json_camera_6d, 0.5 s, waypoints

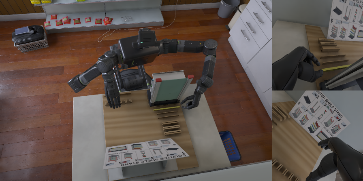R -122 42 1049, -4 48 87, 32 84 -45, 96, tips 15 -12 123, 21 106 124, 4 106 125, -13 107 122, -28 104 102. L 329 102 1220, -79 36 50, -18 -91 38, 4, tips 15 -33 124, 16 -61 126, 6 -44 74, -10 -40 66, -21 -39 59. Base. Camera 1981, 4 -48 -88
{"right": {"position": [-0.122, 0.042, 1.049], "rotation": [0.948, -0.259, 0.188, 0.317, 0.836, -0.447], "gripper": 0.096, "thumb": [0.015, -0.012, 0.123], "index": [0.021, 0.106, 0.124], "middle": [0.004, 0.106, 0.125], "ring": [-0.013, 0.107, 0.122], "little": [-0.028, 0.104, 0.102]}, "left": {"position": [0.329, 0.102, 1.220], "rotation": [-0.589, -0.213, -0.779, -0.179, -0.906, 0.383], "gripper": 0.004, "thumb": [0.015, -0.033, 0.124], "index": [0.016, -0.061, 0.126], "middle": [0.006, -0.044, 0.074], "ring": [-0.010, -0.040, 0.066], "little": [-0.021, -0.039, 0.059]}, "base": [0.000, 0.000, 0.000]}

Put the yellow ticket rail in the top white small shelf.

{"right": {"position": [-0.122, 0.043, 1.049], "rotation": [0.948, -0.259, 0.188, 0.317, 0.837, -0.446], "gripper": 0.096, "thumb": [0.015, -0.012, 0.123], "index": [0.021, 0.106, 0.124], "middle": [0.004, 0.106, 0.125], "ring": [-0.013, 0.107, 0.122], "little": [-0.028, 0.104, 0.102]}, "left": {"position": [0.303, 0.117, 1.241], "rotation": [-0.587, -0.219, -0.780, -0.180, -0.903, 0.390], "gripper": 0.004, "thumb": [0.015, -0.032, 0.124], "index": [0.015, -0.060, 0.126], "middle": [0.006, -0.044, 0.074], "ring": [-0.010, -0.040, 0.065], "little": [-0.021, -0.039, 0.058]}, "base": [0.000, 0.000, 0.000]}
